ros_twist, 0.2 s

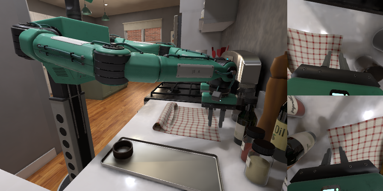R 762 -52 36, 1 2 -100, -100 -2 -1, 26. L 751 119 38, 0 1 -100, 100 2 0, 26. Base. Camera 704 -613 320, -38 87 -30, 92 39 -4

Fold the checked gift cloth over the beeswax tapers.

right_twist: {linear: {x: -0.004, y: 0.001, z: -0.072}, angular: {x: 0.00, y: 0.00, z: 0.00}}
right_gripper: {position: 0.026}
left_twist: {linear: {x: -0.005, y: 0.000, z: -0.073}, angular: {x: 0.00, y: 0.00, z: 0.00}}
left_gripper: {position: 0.026}
cmd_vel: {linear: {x: 0.000, y: 0.000}, angular: {z: 0.00}}
